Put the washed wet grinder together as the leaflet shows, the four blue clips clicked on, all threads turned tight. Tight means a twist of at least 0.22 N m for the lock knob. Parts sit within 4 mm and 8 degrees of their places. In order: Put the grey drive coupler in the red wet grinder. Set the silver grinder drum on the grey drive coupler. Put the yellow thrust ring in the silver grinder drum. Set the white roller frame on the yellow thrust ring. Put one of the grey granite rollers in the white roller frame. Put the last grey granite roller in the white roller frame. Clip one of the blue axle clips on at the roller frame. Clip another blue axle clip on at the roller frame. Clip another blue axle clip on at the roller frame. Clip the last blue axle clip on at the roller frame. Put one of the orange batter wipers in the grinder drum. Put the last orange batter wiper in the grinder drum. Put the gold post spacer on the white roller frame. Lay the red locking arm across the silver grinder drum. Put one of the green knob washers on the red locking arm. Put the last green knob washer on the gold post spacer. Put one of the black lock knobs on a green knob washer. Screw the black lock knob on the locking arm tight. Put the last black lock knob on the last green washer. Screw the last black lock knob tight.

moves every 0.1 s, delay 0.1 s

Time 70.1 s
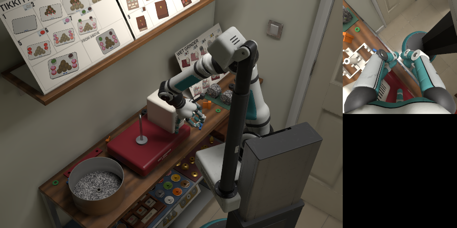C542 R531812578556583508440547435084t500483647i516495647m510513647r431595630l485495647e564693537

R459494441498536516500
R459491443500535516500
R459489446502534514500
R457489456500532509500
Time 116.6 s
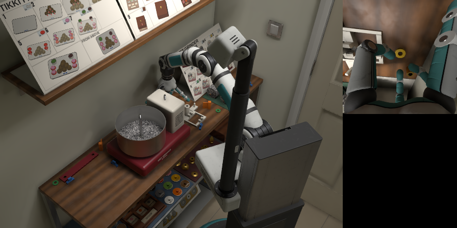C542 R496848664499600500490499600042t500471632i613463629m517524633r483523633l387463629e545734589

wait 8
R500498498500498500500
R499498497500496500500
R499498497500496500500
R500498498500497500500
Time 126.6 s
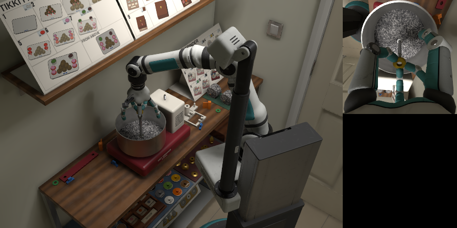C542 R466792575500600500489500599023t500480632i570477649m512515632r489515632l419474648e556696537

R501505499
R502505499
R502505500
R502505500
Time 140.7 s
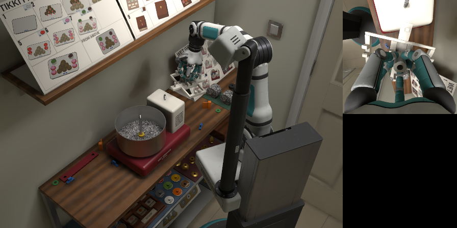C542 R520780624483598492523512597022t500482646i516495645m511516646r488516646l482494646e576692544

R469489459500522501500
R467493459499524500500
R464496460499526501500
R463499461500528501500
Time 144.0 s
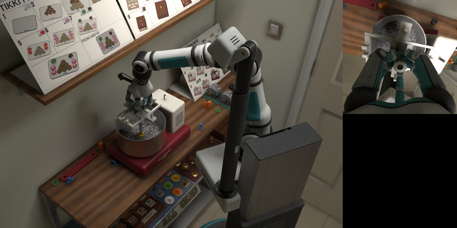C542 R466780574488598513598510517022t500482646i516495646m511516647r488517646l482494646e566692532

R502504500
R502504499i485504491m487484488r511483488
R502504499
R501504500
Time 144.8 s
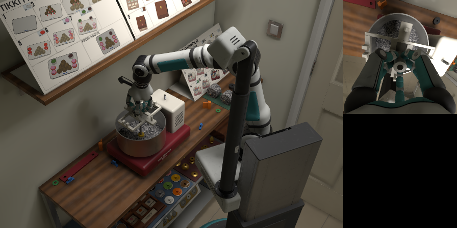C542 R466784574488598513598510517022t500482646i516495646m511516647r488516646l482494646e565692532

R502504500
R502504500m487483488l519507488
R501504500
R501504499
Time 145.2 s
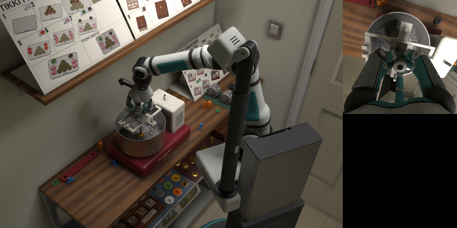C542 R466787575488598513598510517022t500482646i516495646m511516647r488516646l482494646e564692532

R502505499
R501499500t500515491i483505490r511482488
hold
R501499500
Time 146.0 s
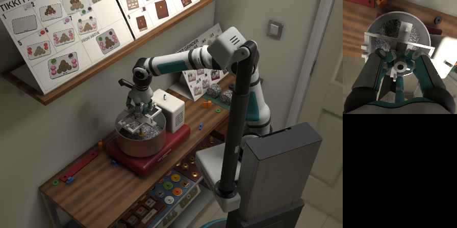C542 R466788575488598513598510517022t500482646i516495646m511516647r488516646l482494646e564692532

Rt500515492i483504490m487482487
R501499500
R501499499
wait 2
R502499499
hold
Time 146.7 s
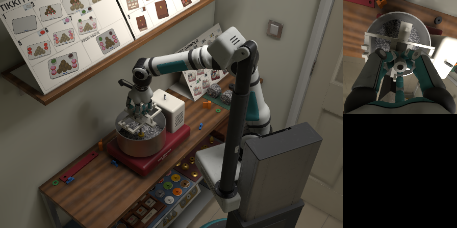C542 R466788574488598513598510517022t500482646i516495646m511516647r488516646l482494646e564692532

hold
R503498500
R502499501
hold
hold
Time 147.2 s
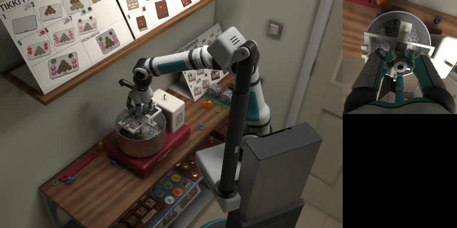C542 R467788574488598513598510517022t500482646i516495646m511516647r488516646l482494646e564692532

R501498500
hold
R501499499
hold
hold
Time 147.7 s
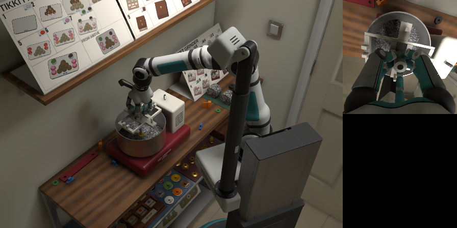C542 R466788574488598513598510517022t500482646i516495646m511516647r488516646l482494646e564692532

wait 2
R502500499500499500500
R502501499
R501502500
R501502500
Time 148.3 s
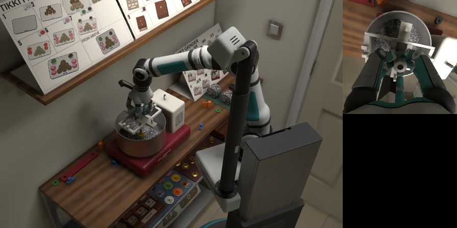C542 R466789574488598513598509518022t500482646i516495646m511516647r488516646l482494646e564692532

hold
hold
hold
R502508500
R502517500
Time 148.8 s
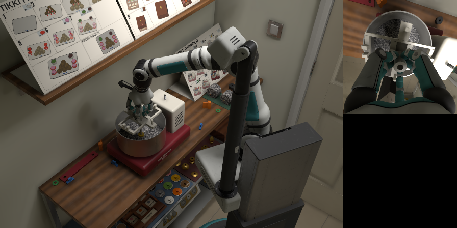C542 R466790574488598513598509518022t500482646i516495646m511516647r488516646l482494646e564692533

R501522500
R501521499
R502521499
R502521499
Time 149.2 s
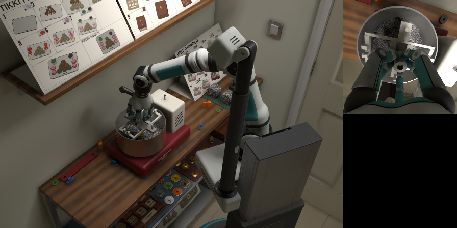C542 R466799574488598513598509518022t500482646i516495646m511516647r488516646l482494646e561694534

R501521500501500500500m487482487r511483489l518508489
R501520500
R502517499
R502513499
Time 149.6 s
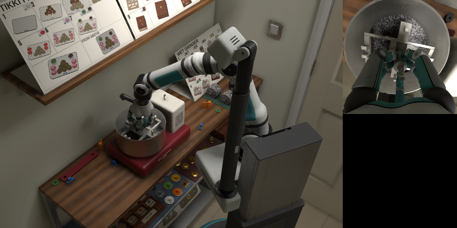C542 R466809574489598514598509518022t500482646i516495646m511515647r488516646l482494646e556695535

R502506500
hold
hold
R501499499
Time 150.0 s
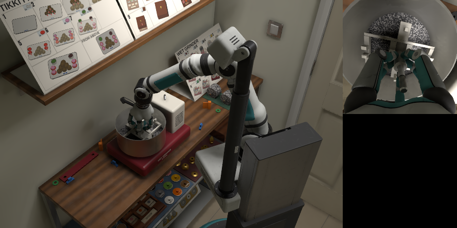C542 R466812574488598514598509518022t500482646i516494646m511515647r488516646l482494646e555696536

hold
R501500499
R501501499
R502502500
R502502500
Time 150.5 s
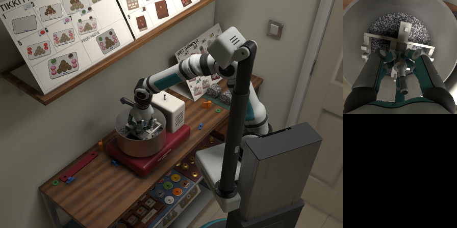C542 R466813574488598514598509518022t500482646i516494646m511515647r488516646l482494646e554696536

R501502499
R501501499
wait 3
R501499500
Ri484504491l519507489
hold
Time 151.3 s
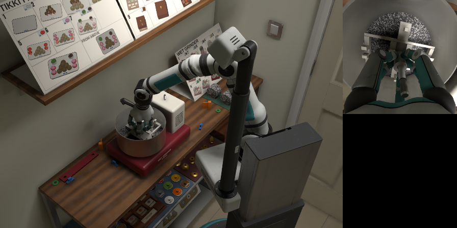C542 R466814574488598514598509518022t500482646i516494646m512515647r488516646l482494646e554696536

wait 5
Rt500511494i488503494m490487491r508487492l514505492
Rt500503498i496501498m497496498r502496498l504501498
Rt500499500i501500500m500501500r500501500l499500500
hold
Rm500500499r500501500
Rt500499500i500500499m500500499r499500500l499500500
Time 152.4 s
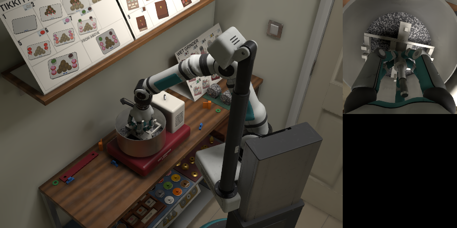C542 R466814574488598514598509518026t500480647i518494646m512517647r488518647l481494646e554696536

Rt500497500i503499500m502502500r498502500l497499500
Rt500492500i508497500m504506500r495506500l492497500
Rt500491500i510497501m505507500r494507500l491497501
Rr496504500l494498501
Rr499501500
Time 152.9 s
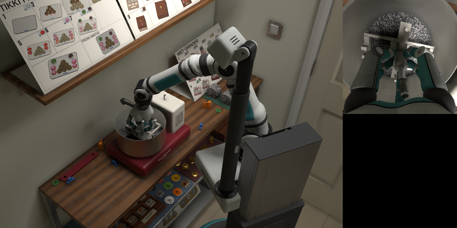C542 R466814574488598514598509518039t500473647i524492646m516522647r484523647l474492646e554696536

Rm500501500l499500500
hold
hold
R502489499t500498500i502499500m501501500r499502500l498499500
R502479499t500495500i505498500m503504500r497505500l495498500
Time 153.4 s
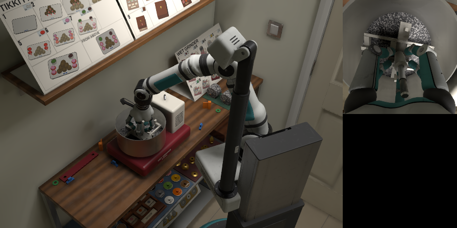C542 R466814574489598514598509518044t500470647i529491647m518525647r482524647l471491647e554696536

R502472500t500492500i508497500m505507500r495507500l492497500
R501468500t500490500i510497500m506508500r494509500l490497500
R501466500t500489500i511497500m507509500r493509500l489497500
R502467500t500489500i511497500m507509500r493509500l489496500
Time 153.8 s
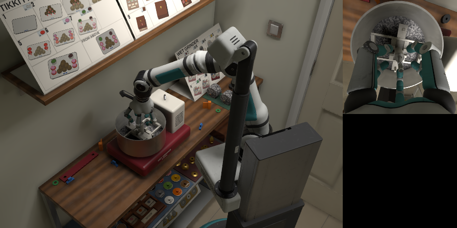C542 R466801574488598514598509518063t500460647i538488647m523532647r477532647l463488647e559694534

R505465503500498500500t500492500i508497500m506507500r495507500l491497500
R511465508499496499500l495498500
R523471518499493499500t500498500
R534481527500489500500
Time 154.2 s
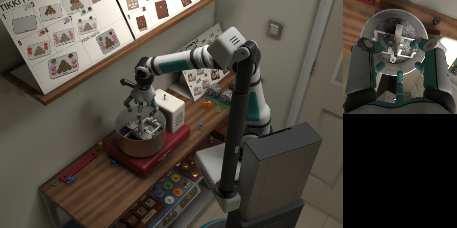C542 R470786577488599513597509522082t500451647i547485647m529539647r471540647l453485647e566692532

R540491532500486500500m500501500
R542498533500485499500
R542503533500483499500
R541507533500481499500
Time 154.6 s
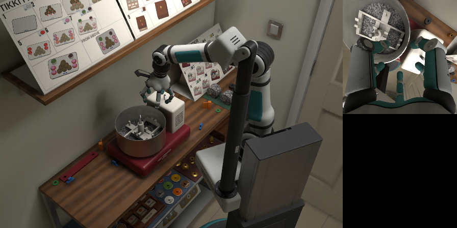C542 R485783589486599510591509539083t500450647i547485647m529540647r471540647l453485647e575690531

R541509533501479499500
R542510534501478499500
R542511533501478499500
R541513533501477498500
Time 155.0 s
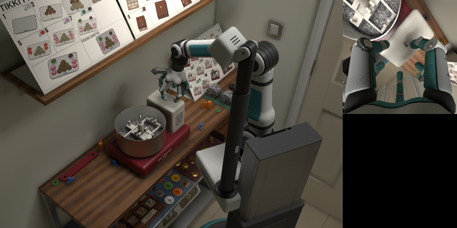C542 R502787604484599505575508566083t500450647i547484647m529540647r471540647l453485647e579690532

R541514532501476498500
R540515532500476499500
R540516532501476499500
R540517532501476499500
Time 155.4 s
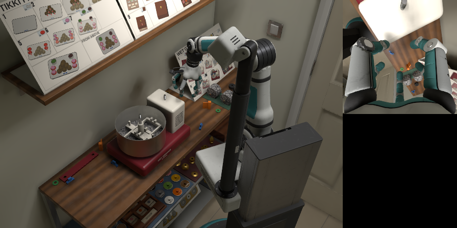C542 R522794620485599499543507590083t500450647i547484647m529540647r471540647l453485647e578691539

R540519531501476499500
R539520530501476499500
R539521529502477499500
R539521530502478499500
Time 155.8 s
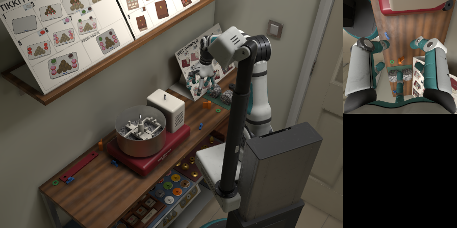C542 R539803634486599495508506599083t500450647i547484647m529540647r471540647l453485647e577694550

R539522530501479499500
R538523529501479499500
R538523529501480499500
R538522529501482499500
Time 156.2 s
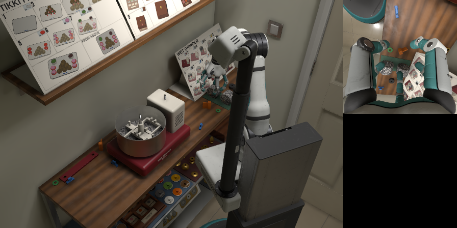C542 R556814647489599492476505597083t500450647i547484647m529540647r471540647l453485647e579699564

R538523529502483500500
R536522528502485500500
R532520525501488499500
R527517521501490499500
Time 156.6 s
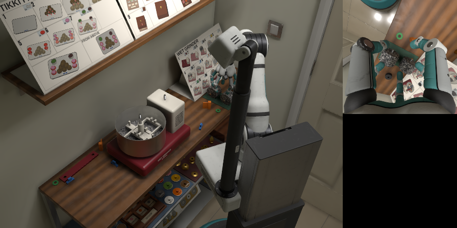C542 R572824660491599490453504588083t500450647i547484647m529540647r471540647l453485647e583707578

R521513515501493500500
R516509511501495500500
R511505508
R508503505501498500500
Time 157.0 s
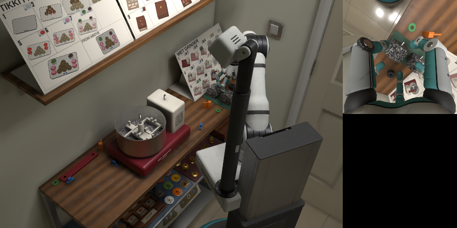C542 R580830667492599490444504583083t500450647i547484647m529540647r471540647l453485647e586714586

hold
R501500500
hold
hold
hold
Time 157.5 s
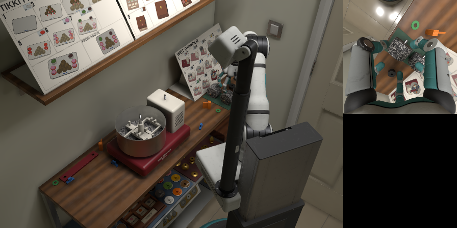C542 R582830668492599491443503582083t500450647i547484647m529540647r471540647l453485647e587715587

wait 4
R499499498
hold
hold
hold
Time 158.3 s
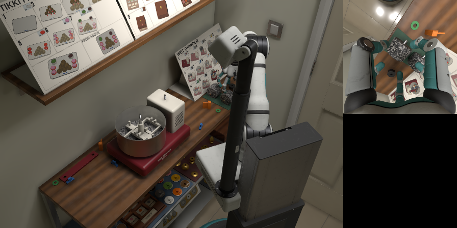C542 R581830668492599491443503582083t500450647i547484647m529540647r471540647l453485647e587715587

R500508498500501500500
R499517497500502500500
R499520498
R500518498500501500500
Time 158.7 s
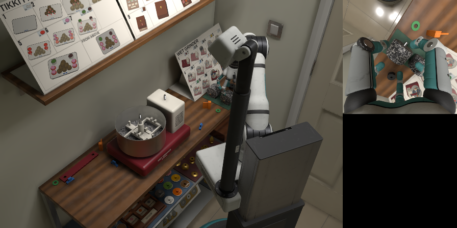C542 R581835668492599491444504583083t500450647i547484647m529540647r471540647l453485647e586716588

R500515498
R500510499
R500505500
hold
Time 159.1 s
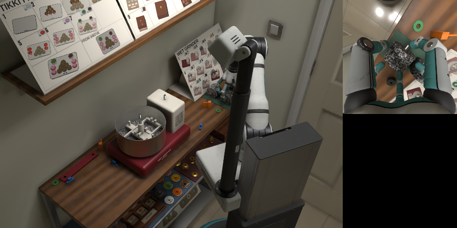C542 R581841667492599490445504583083t500450647i547484647m529540647r471540647l453485647e586719590

R501499499
hold
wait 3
Rt500504500i496501500m498497500r502497500l503501500
Rt500507500i493502500m496494500r504494500l507502500
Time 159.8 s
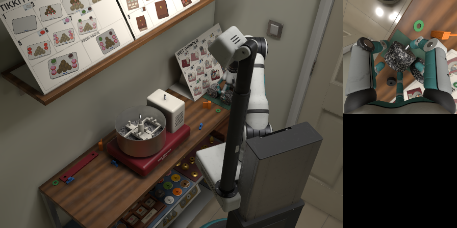C542 R581841667492599491445504583083t500450647i547484647m529540647r471540647l453485647e586719591

Rt500510500i490503500m494492500r506492500l510503500
Rt500511500i489504500m493491500r507491500l511504500
Rt500511500i489504500m493491500r507491500l511504500
Rt500505500i489504500m493490500r507490500l511504500
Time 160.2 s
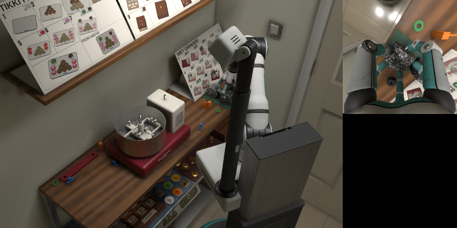C542 R581841667492599491445504583068t500459647i539487647m525534647r476534647l460487647e586719591

Rt500504498i496502498m496494497r502496498l504501498
Rt500511495i488504494m491486493r508490494l512503494
Rt500518492i480507489m486479488r513484489l520506489
Rt500519492i479507489m485478488r514484490l521505490
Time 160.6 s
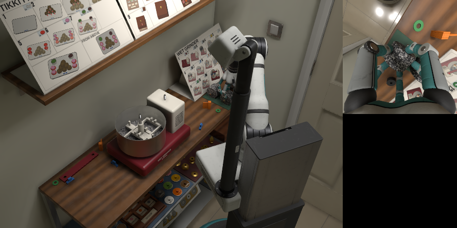C542 R581841668492599491445504583058t500462647i532489647m522531647r479527646l467490646e586719591

Rt500518493i480507490l519503491
Rr514487492l518502492
Rr514488492
Rr515488492l519501492
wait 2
Rm485477487r515489492l519500492
hold
Rr516489492l519499492
hold
Rr516490493l519499493
R500493499
R500483499
R500472499i479507490m484477488r516490493l519498493
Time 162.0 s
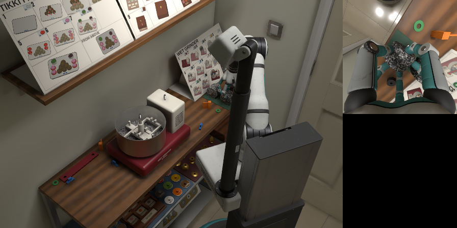C542 R581841667492599490445504583056t500464646i532489646m523531647r480526645l469492645e586719590

R500462498
R496457494
R489454486r517491493l518497493
R482455478
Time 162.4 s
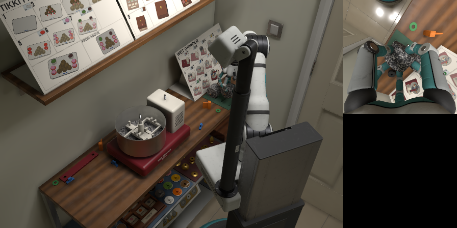C542 R580827666492599491445503584056t500464646i532489646m523531647r480526645l469491645e586713584

R477458472i478508489m484476487l518496493
R474462468
R472466466
R470470464
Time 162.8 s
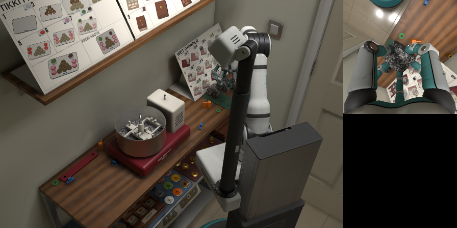C542 R572811657492599491445503584056t500464646i532489646m523531647r480526645l469491645e583702569

R469473463t500518493r517492493l518495493
R469474463
R468475463
R467476463499499500500
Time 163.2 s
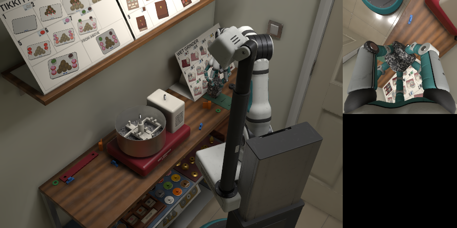C542 R557798639493599491445503584056t500464646i532489646m523531647r481526646l469491645e581694553

R467478463m483476487r517493493l518494494
R467479462
R466480462
R465482462
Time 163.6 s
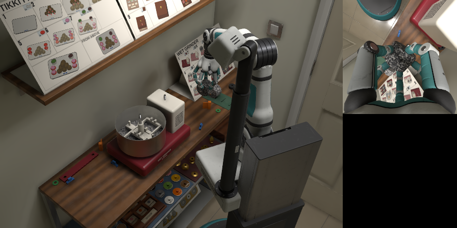C542 R544790625493599491444504583056t500464646i532489646m523531647r481526646l469491646e581691539

R465484462
R465486462i477509488m483476486r518494493l518493493
R464488462500499501500
R463490463i478509489
